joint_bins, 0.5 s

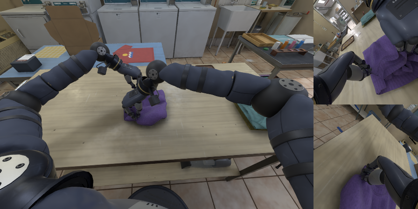R joints 93 -4 -93 82 111 -58 -33, 387 206 898, 2 -5 -100, -39 92 -5, 0, tips 15 40 125, 24 50 126, 6 52 127, -10 43 56, -22 42 51. L joints 63 62 -53 95 106 -70 -41, 537 267 916, 4 -9 -99, -39 91 -10, 0, tips 14 -41 125, 26 -47 125, 5 -51 125, -10 -43 56, -22 -42 51. Torso joints 597. Base. Head 18 48. Camera 125 25 1307, 64 21 -74, 31 -95 0

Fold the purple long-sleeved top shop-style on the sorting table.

128 125 128 126 128 128 129 69 126 95 135 131 152 132 129 153 132 128 126 133 128 127 132 128 128 128 128 128 128 128 0 128 128 128 128 128 128 128 128 128 128 128 128 128 128 128 128 128 128 128 128 128
